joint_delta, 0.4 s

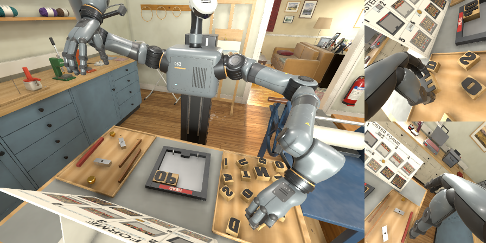R joints 86 91 -46 103 -88 89 -145, 508 -232 393, 0 0 -100, 100 0 0, 96, tips 17 -13 122, 29 106 123, 6 107 125, -18 107 121. L joints 50 75 -51 85 104 -53 -32, 644 354 64, 1 0 -100, -71 71 0, 45, tips 17 -16 123, 26 -77 124, 6 -77 124, -13 -40 61. Torso joints 649. Base. Camera 945 201 538, -80 -23 -55, -29 96 2

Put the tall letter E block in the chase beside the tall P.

R499500500499500499499500 L538441537456567347296485t501487498i499507499m500507498r500499497 B500500500
